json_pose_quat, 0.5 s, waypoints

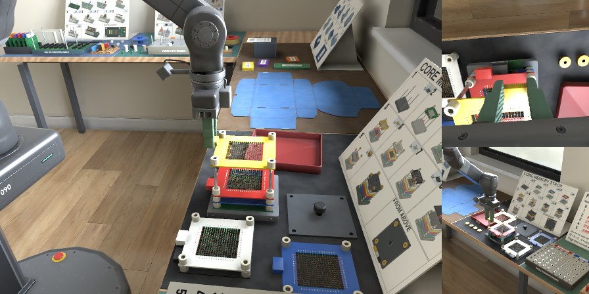R 573 108 880, -1 0 -100, -15 99 0, 27. Base. Camera 789 -516 1241, -26 83 -50, 96 27 -4
{"arm": {"position": [0.573, 0.108, 0.880], "rotation": [0.004, 0.075, -0.997, 0.000], "gripper": 0.027}, "base": [0.000, 0.000, 0.000]}

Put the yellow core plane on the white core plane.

{"arm": {"position": [0.575, 0.110, 0.895], "rotation": [0.000, 0.074, -0.997, -0.002], "gripper": 0.000}}
